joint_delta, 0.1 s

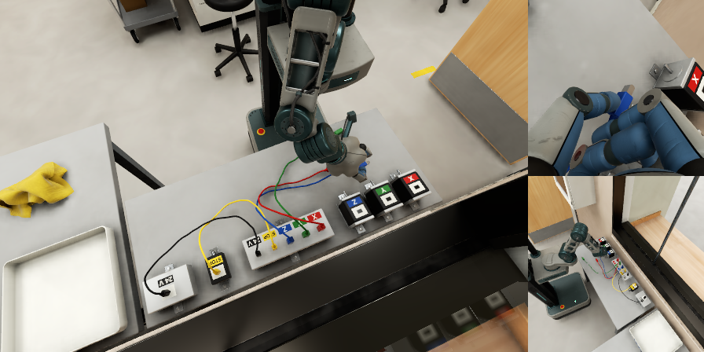R joints 22 9 24 135 -42 37 -13, 466 5 67, -1 63 -78, 100 4 2, 8, tips 0 -7 158, -17 0 122, 0 20 159, 23 0 93. Torso joints 518. Base. Camera 692 -316 717, -38 7 -92, 27 96 -4

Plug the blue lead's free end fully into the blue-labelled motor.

R441471331536606525557492t500516490i493500485m500477488r501500505 B500500500
